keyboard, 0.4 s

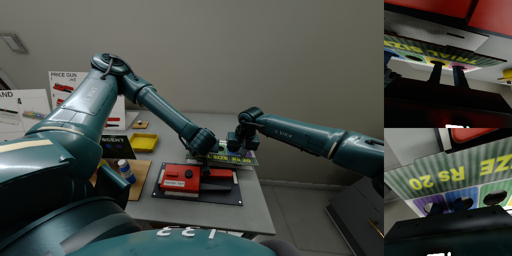R 193 442 360, 1 100 7, -99 0 14, 20. L 45 400 377, 9 76 64, -99 0 13, 26. Base. Head 32 39. Camera 1318, 0 62 78, 100 0 0

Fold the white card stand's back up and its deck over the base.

R> f6 s1 i3 x8 L> a5 r29 k2 q6 l3 z40
